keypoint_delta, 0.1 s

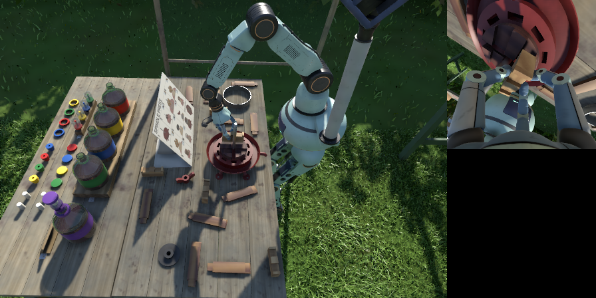R 51 1024 883, 36 91 -21, 4 21 98, 25, tips 0 -27 147, 12 12 143, -13 12 143. Base. Camera 1165, 2 79 61, 100 -3 0

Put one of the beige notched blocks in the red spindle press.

R502505498507500512505495483t500511496i499494499m502494498 B500500500
